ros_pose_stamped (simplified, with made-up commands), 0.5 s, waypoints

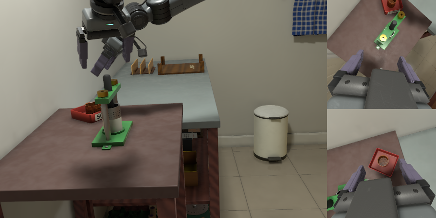R 456 -320 1020, 64 -8 -77, -12 -99 0, 94. L 370 6 1103, 22 -45 -87, -90 -44 0, 94. Base. Camera 197 819 1231, 5 -95 -31, -100 -3 -7
right_pose: {position: {x: 0.4560, y: -0.3200, z: 1.0202}, orientation: {x: 0.938, y: -0.059, z: 0.342, w: 0.022}}
right_gripper: {position: 0.0940}
left_pose: {position: {x: 0.3696, y: 0.0064, z: 1.1035}, orientation: {x: 0.820, y: -0.510, z: 0.219, w: 0.137}}
left_gripper: {position: 0.0940}
base: {forward: 0.0000, left: 0.0000, turn_left: 0.000}

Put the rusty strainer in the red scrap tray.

finished: true
